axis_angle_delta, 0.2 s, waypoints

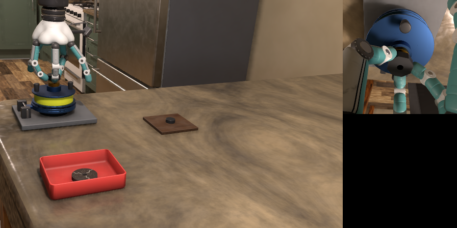R 494 134 123, 0 0 -100, -88 -47 0, 27, tips 0 -21 145, 89 -29 145, 13 18 145, -13 18 145, -89 -29 145. Base. Camera -59 -788 421, 71 62 -34, 68 -72 10

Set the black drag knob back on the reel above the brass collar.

position: 0.0 0.0 0.0; rotation: -0.14 -0.13 0.98 0.2; gripper: 1.4; thumb: 0.0 0.5 -0.3; index: 0.0 0.0 0.0; middle: -0.4 -0.4 -0.2; ring: 0.4 -0.4 -0.2; little: 0.0 0.0 0.0
